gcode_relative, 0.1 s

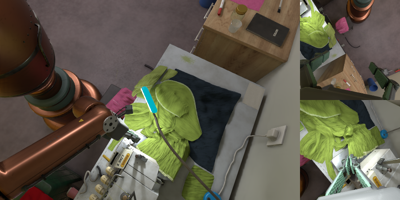R 479 -531 880, 39 -31 -87, 38 -81 46, 4. L 677 -6 1206, 0 0 -100, 0 100 0, 138. Camera 495 -626 1592, 12 31 -94, 96 -28 3

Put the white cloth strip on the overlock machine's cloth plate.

T1 G91 G1 X3.3 Y1.8 Z-7.5 A0.0 B0.0 C0.0 S5.9
